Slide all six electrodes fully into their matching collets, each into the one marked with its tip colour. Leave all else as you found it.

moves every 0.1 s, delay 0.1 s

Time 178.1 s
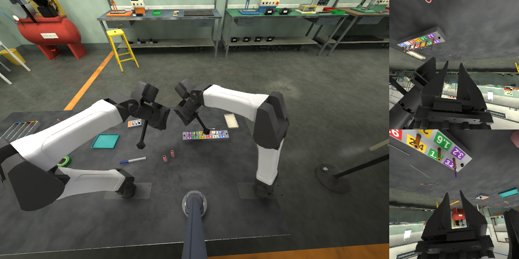C552 R492631365462587532434499425026 L462622349533580550416501554026 E500552

R550518518492472488500 L531481526495495484500
R547519516492469490500 L544474535492494478500
R545517515492468493500 L551470539491493475500
R544516515493467496500 L553470539489493473500
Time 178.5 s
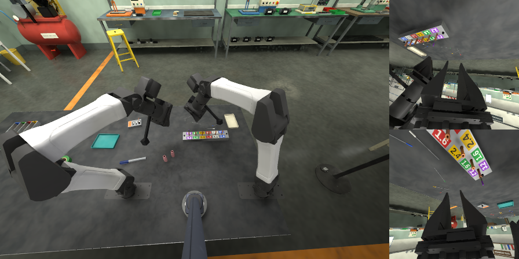C552 R507635372466592521450501413026 L469618355539579547414513550026 E500552

R543515515494467499500 L553472537487494472500
R542515514494467502500 L550474537486494472500
R540514514495467505500 L548476538485495472500
R539512513495467507500 L547477538484496472500
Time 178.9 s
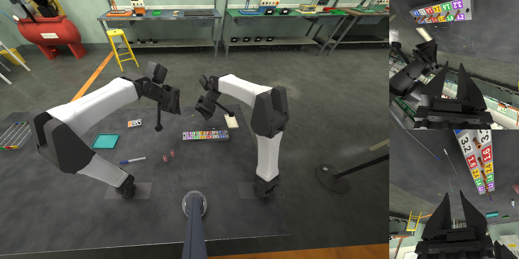C552 R521639378465594508473498404026 L482611366554574541417537542026 E500552

R537511512497467510500 L545478538483497473500
R534510511498468512500 L543479538482497474500
R531511508499471514500 L539481534483498475500
R526512506500474514500 L535484530483498477500
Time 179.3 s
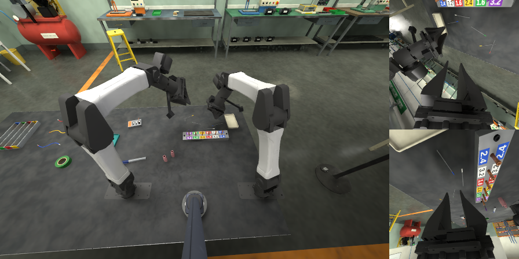C552 R534642382459591496498495400026 L494606378568565534426560532026 E500552

R516517504500479512500 L528487523485499480500
R507520501 L522488520487500483500
R499519500500489507500 L516490515490500487500
L511491512492500490500
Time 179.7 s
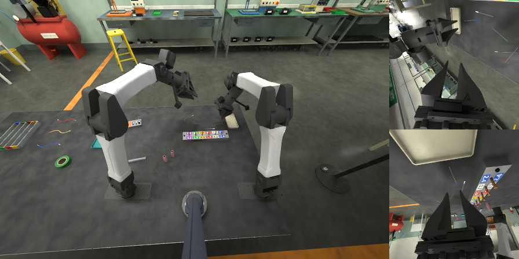C552 R541645384453587489516497401026 L502604386578557526438575521026 E500552

hold
hold
R497509499
hold
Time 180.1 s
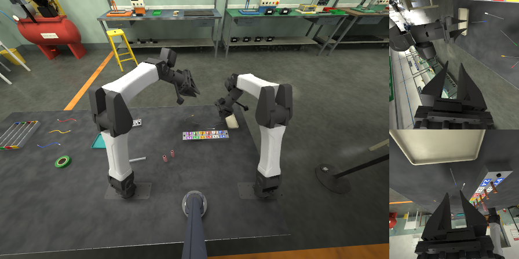C552 R540646384451587488519498402026 L504602387580555524441579519026 E500552

hold
R494517498498498501500 L501500504499500498500
R491526497498496501500
R490535497
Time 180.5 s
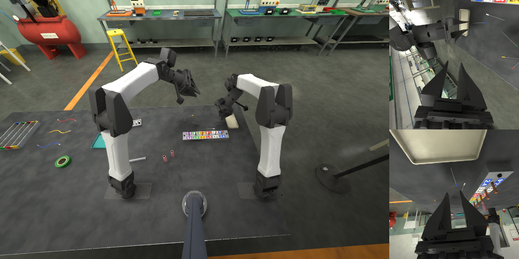C552 R540647384451587488520498402026 L504602386581554524441579518026 E500552

R491541497498495501500
R492541498498496502500
R493536500
R494529501
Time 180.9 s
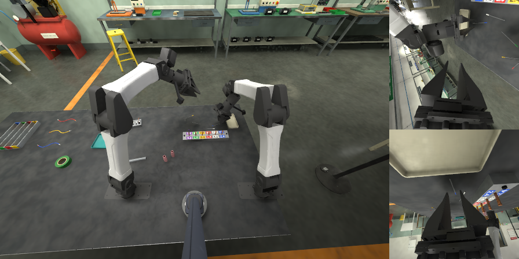C552 R539657383452586485523495403026 L504602386581554524441579518026 E500552

R495522501
R495516501
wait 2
R498515501
R500516502500500502474
hold
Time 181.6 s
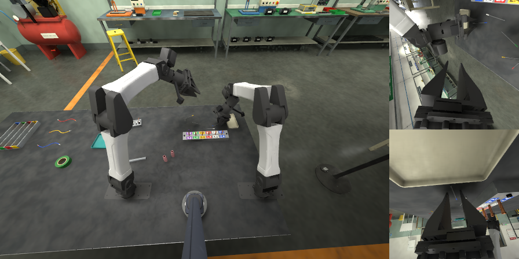C552 R539659383452586485523496403026 L504602386581554524441579518026 E500552

R500516501
hold
hold
hold
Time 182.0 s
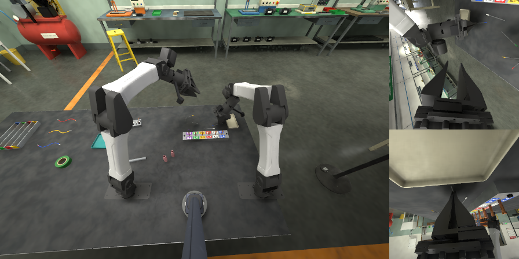C552 R539659384451586486522496403001 L504602386581554524441579518026 E500552

R499493504502499501500
R498470508504501502500
R497450512506507504500
R496434516508514506500
R494437512508521508500
R493448505505525509500
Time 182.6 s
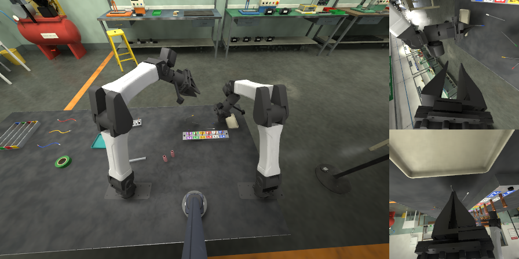C552 R539650387449585492517501402001 L504602386581554524441579518026 E500552

R491463503503527511500
R489477503501527513500
R488483505501527515500
R487480508503527517500
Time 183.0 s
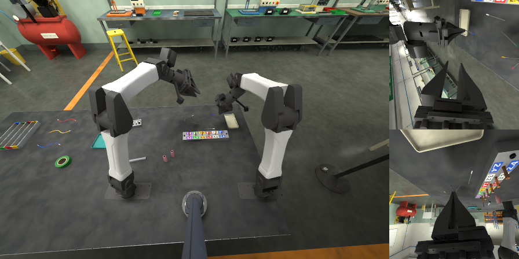C552 R537640386442581507495505400001 L504602386581554524441579518026 E500552

R486473510505526519500
R485467511506526521500
R485464511506524522500
R484464509505523523500 L502502504
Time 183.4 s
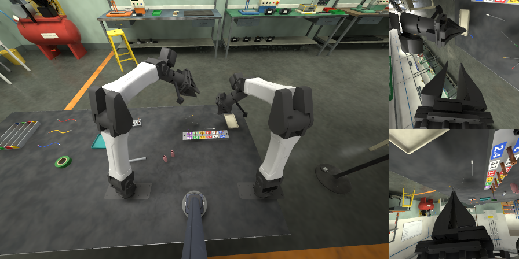C552 R534636386436573522472504404001 L504602386581554524441579518026 E500552

R484464505503521525500 L509507504499500499500
R484463502502520526500 L516513503499500500500
R484461499502518527500 L524518505
R484460497502516526500 L528521508500500501500
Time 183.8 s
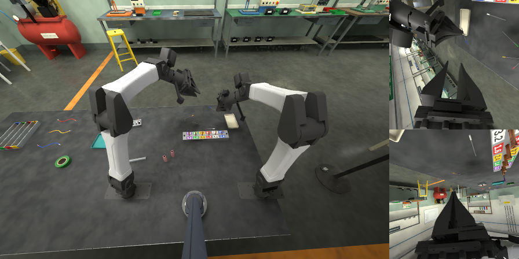C552 R531630386429560536453498412001 L505602386581554524442579518026 E500552

R486461496502513525500 L527522509
R488464496502510522500 L521518510
R490470497502507518500 L513510511
R493477498502505514500
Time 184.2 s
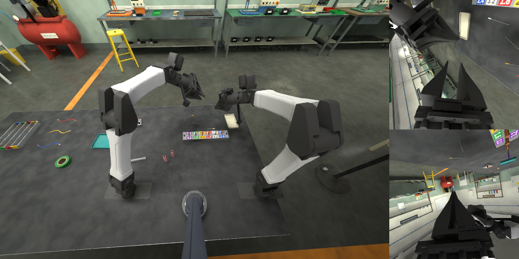C552 R527622384424545546444489418001 L512609386580556521441579518026 E500552

R495483499
R497487499501502507500
R499490499
hold
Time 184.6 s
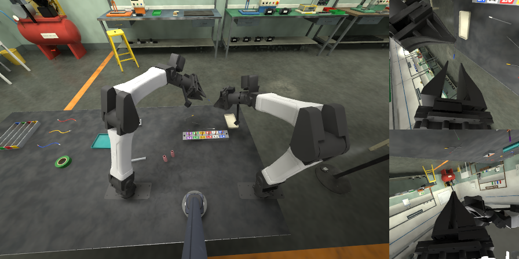C552 R526619384422539549442484420001 L512608387581555522441579518026 E500552

R500493498
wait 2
L509504507
L513508507501499500500
L520512509
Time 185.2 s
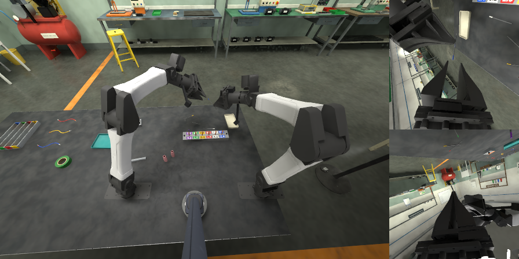C552 R526618384422538549442483420001 L512608387581555522441579518026 E500552

L525516510
L527518511
L526518512
L522515512501499500500
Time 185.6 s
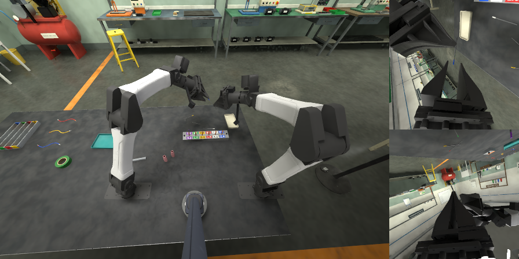C552 R526618384422538549442483420001 L518612388581555521441579518026 E500552

L517511512
hold
hold
L506502507
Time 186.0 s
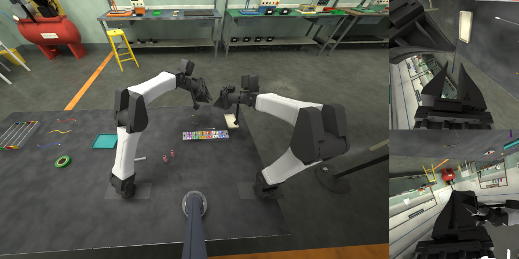C552 R526618384422538549442483421001 L522615390580556521441579518026 E500552

hold
L506502506501499500474
hold
hold
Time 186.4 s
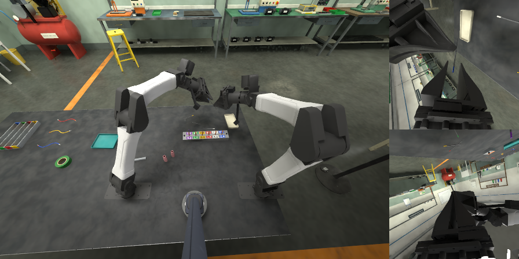C552 R526618384422538549442483421001 L522615390581555522441579518009 E500552

hold
hold
hold
R500495497501499502525
hold
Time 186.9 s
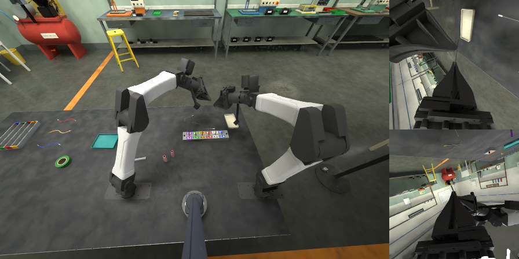C552 R526618384422538549442484420005 L522614390581555522441579518001 E500552

hold
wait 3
R506495494501500501500 L504505503501500501500
R516496488500500500500 L502505501502501504500
R528499484497504498500 L505500496506503506500
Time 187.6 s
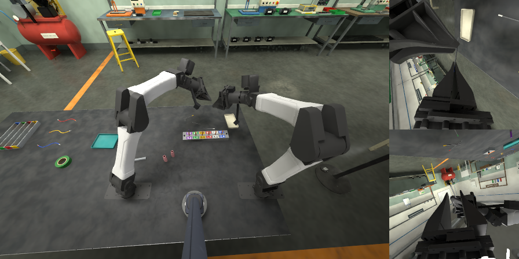C552 R526618384422538549442483420026 L522614390580555522441579518001 E500552

R537505483492509495500 L511492488513504509500
R540513482487514492500 L517494479517506513500
R540522481483518490500 L520504472518508517500
R540528481481521488500 L519506469519508518500
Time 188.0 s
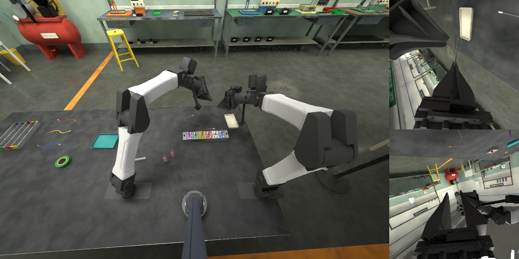C552 R535617381427542554435482426026 L526615388577559524437573527001 E500552

R541528482480523486500 L516504472520508518500
R541526483481524485500 L512501476521507518500
R541523484481524485500 L509500478522507518500
R542520483483524485500 L508500479522507518500
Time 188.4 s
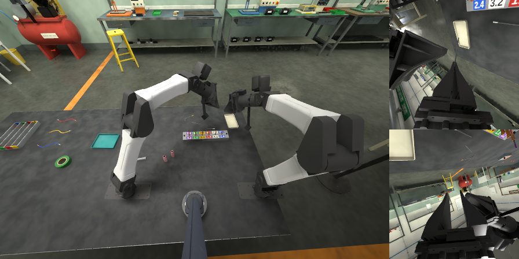C552 R544624378443558558421480442026 L533618378571566527431557544001 E500552

R544516481484524484500 L507498479523507518500
R544512479485524483500 L505496478523507518500
R544510476485524483500 L503494478523508517500
R542508475485523483500 L503493479523508517500
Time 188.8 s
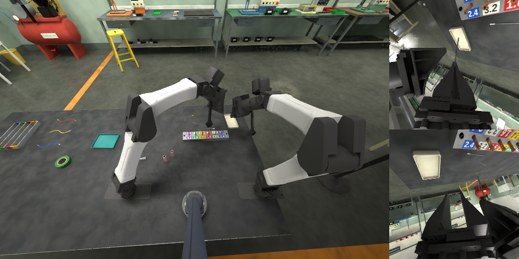C552 R554631373463574556409483461026 L539621371563570534428536559001 E500552

R540506476487521483500 L504492480524507515500
R535503479489518485500 L504495483523507514500
R528500483492514488500 L502500486521506512500
R521497488495511491500 L501501492517504509500
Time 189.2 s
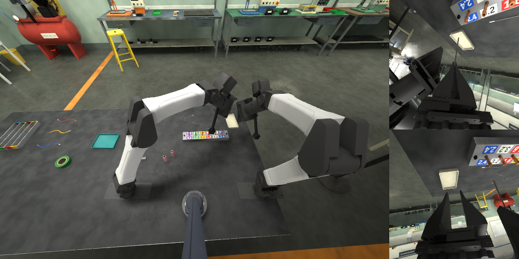C552 R563635366483585550403493479026 L542622363556572541430514570001 E500552

R515494493 L499500500
L498496504
hold
hold
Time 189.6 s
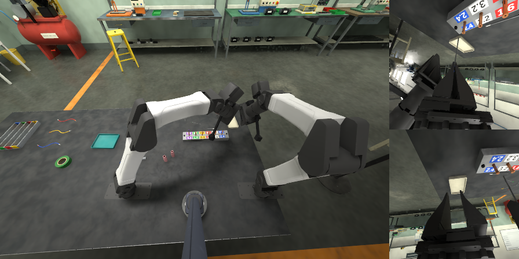C552 R567636363490588546401497484026 L542627360552572546432503573001 E500552

hold
hold
hold
hold
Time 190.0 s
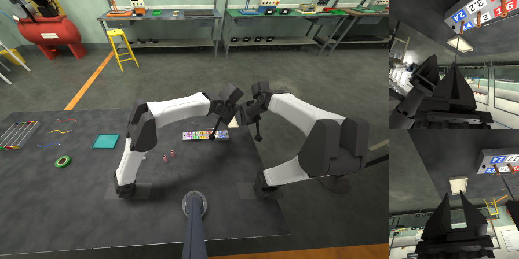C552 R567636363491588546401498485026 L542627361552572547432502573001 E500552

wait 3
L498488503504497496500
L497491504503494495500
L496493504503493494500
L497492505503492494500
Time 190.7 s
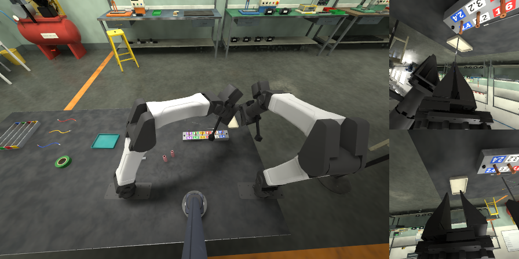C552 R567636363491588546401498485026 L541628361551571548430502571001 E500552

L499490505
hold
L501484504
hold
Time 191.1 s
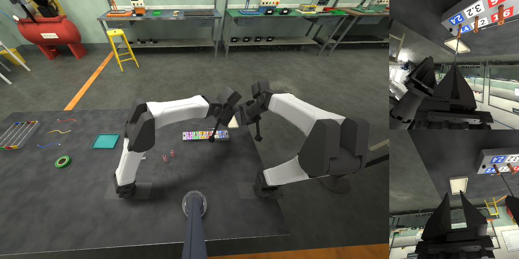C552 R567636363491588546401498485026 L541629362550570550427503569001 E500552

hold
L499486502503498496500
hold
L499487501
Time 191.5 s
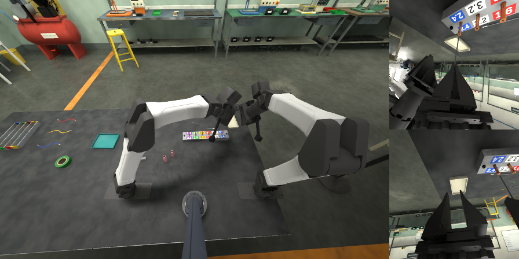C552 R567636363491588546401498485026 L541629362550570551427503568001 E500552

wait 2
L500499501501499499500
L501511500499500502500
L500518500498500503500
L500523500497500504500
L500523500
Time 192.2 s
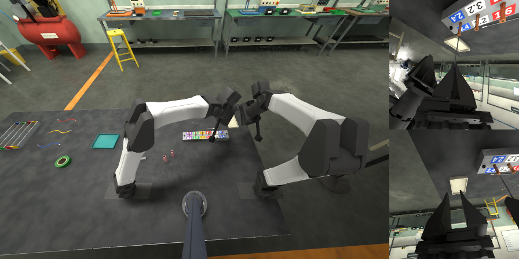C552 R567636363491588546401498485026 L541629362550570551427503568001 E500552

hold
L500517499498500503500
hold
hold
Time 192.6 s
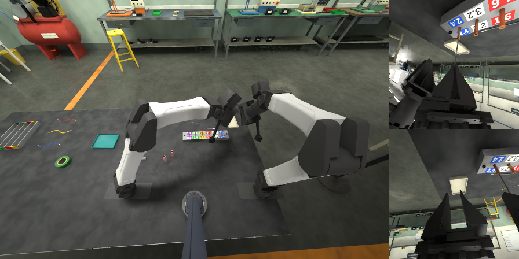C552 R567636363491588546401498485026 L541632362549571550427502568001 E500552

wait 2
L499513501499499502500
L499515502499498501500
L500519502
L500522501499499501500
L500525500
L501527500499501502500
L501529500
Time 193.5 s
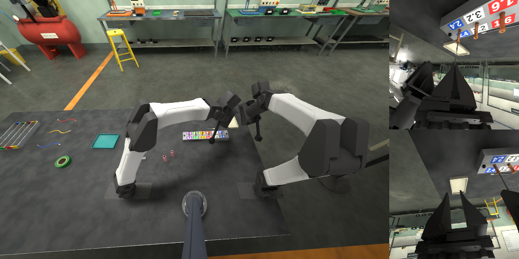C552 R567636363491588546401498485026 L541635362549571550427502568001 E500552

L501530499499502502500
L501531499
L501531499
L501528499
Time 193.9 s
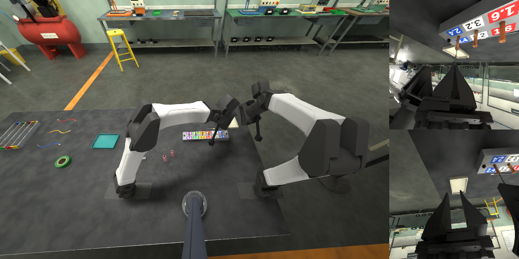C552 R567636363491588546401498485026 L541639362549571550427502568001 E500552

L501525499
L500521499
L500517499499502501514
hold
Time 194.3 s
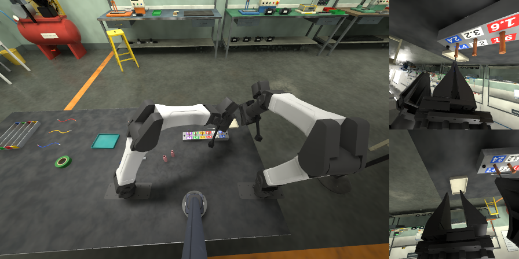C552 R567636363491588546401498485026 L541642362549571550427502569001 E500552

hold
hold
L501512499
hold
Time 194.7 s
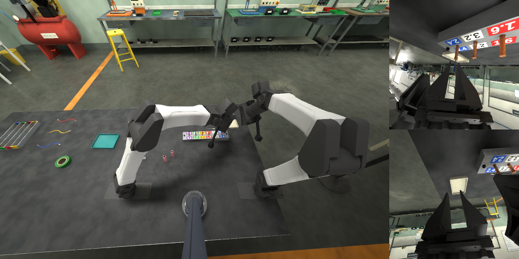C552 R567636363491588546401498485026 L541643362550571550428502569015 E500552

hold
L501493501500501500500
L501475502501501498500
L501466502
L500459502501501497511
L498456504
L492461505501502500500
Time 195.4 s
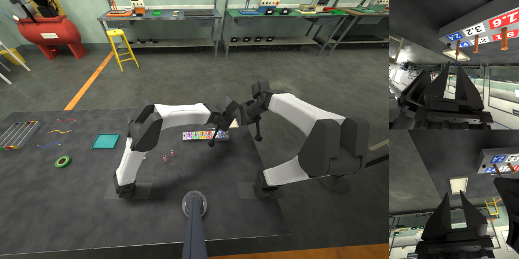C552 R567636363491588546401498485026 L542638363551570550428503569026 E500552

L486475507499507506500
R502491503502502500500 L482490511497512511500
R493490505500500503500 L476500513496519515500
R481487510499498507500 L472510513494523517500
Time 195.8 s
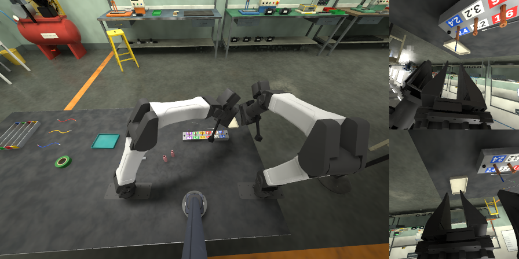C552 R567636363491588546401498485026 L540630365551571548431501572026 E500552

R469479517498497513500 L469521510493527519500
R459473522497496517500 L467527505491529519500
R452469522495495520500 L469526503491530517500
R449465519494495522500 L472523502492531513500
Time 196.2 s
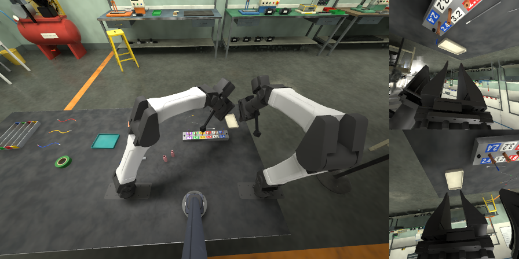C552 R561630369482587547402490482026 L533632371549579536447495584026 E500552

R452466515493496521500 L474522503492532510500
R456470509492496520500 L475523504492532507500
R461476504491496518500 L475526505492532505500
R467482500491497515500 L475529504492532503500
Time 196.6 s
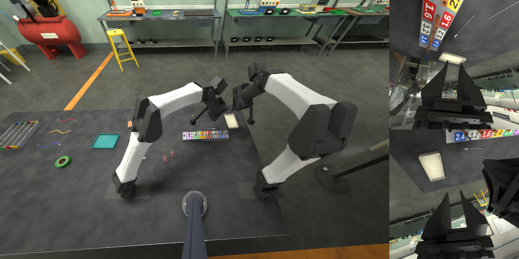C552 R549619377466582545406473478026 L525636374549585520470495595026 E500552

R474487497492497512500 L475534501491531502500
R480491495493498509500 L479536498491528500500
R486495495 L488527498494522498500
L497516499498516496500
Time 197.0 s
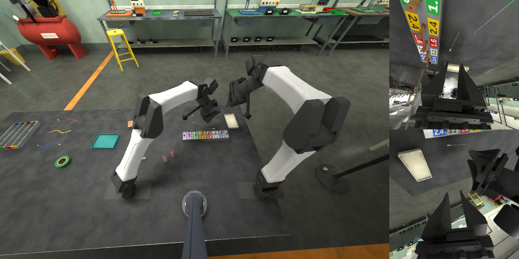C552 R543615377457580541410463478026 L518644377549587502493501600026 E500552

L502509498500511496500
hold
L503505499500504497500
hold
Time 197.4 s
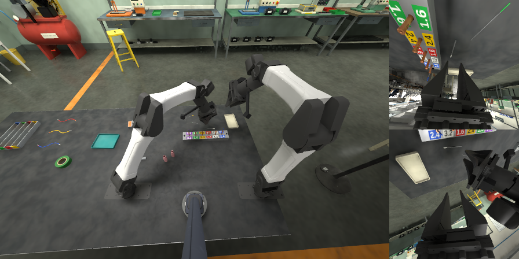C552 R542615377455580539411461478026 L517646376551586497503502600026 E500552

hold
hold
hold
hold
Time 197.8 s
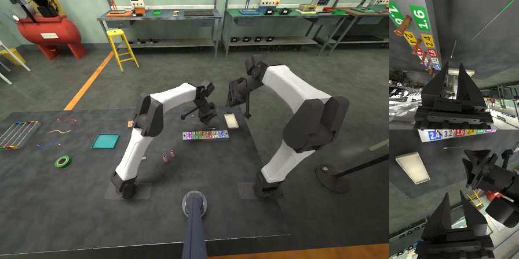C552 R542615377455581539411461478026 L517646377552585497504501600026 E500552

L506515496499502499500
L509529492498503500500
L511538491
L512542491498503500500
L512542493498503499500
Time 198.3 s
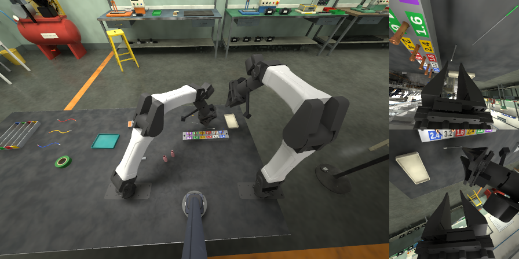C552 R542615377455581539411461478026 L519652375552586496505502600026 E500552

L510540495
L507533497
L505526498
R500500500500500500500 L500500500500500500500
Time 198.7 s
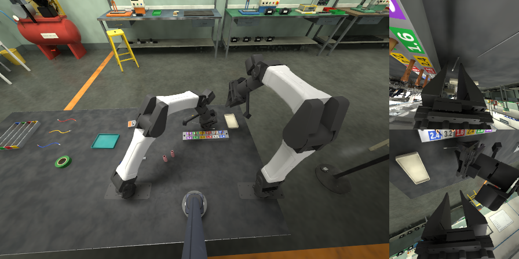C552 R542615377455580539410461478026 L520658374551586495506503600026 E500552

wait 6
L500500500
hold
hold
hold
R500500500
hold
hold
L500509502499499500500
L500517503498498499500
L500518504
L500518503
hold
hold
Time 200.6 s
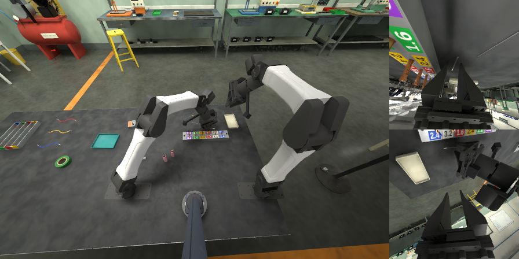C552 R542615377455580539410461478026 L520658375552585495505503600026 E500552

L499518501498499500474
hold
hold
hold
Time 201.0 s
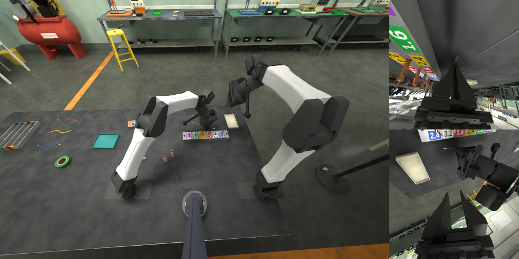C552 R542615377455580539410461478026 L520658376553584496505502600002 E500552

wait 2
L499494500499499500500
L500470502501498498500
L496447505503496497500
R498499500 L491426509506492495500
R491495501498499503500 L486416513510488492500
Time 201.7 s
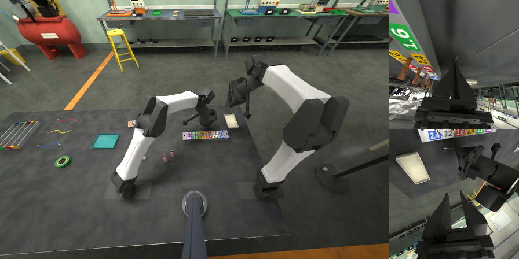C552 R542615377455580539410461478026 L520653376554584496504502600002 E500552

R483489503497498507500 L479414516512484489500
R472480506495497511500 L474421516513482487500
R462474507494496515500 L471437514511481487500
R456471504492495518500 L471452512510481487500
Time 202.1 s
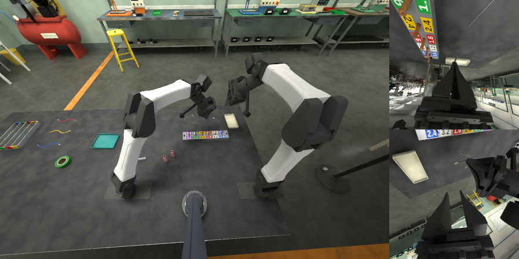C552 R539611379452579539412457478026 L515632379561578511492492599002 E500552

R454470500489494520500 L473460511510481487500
R455471497488494520500 L473459509511481486500
R456471496486494520500 L474454509512482484500
R456472492486493520500 L475449507513482483500
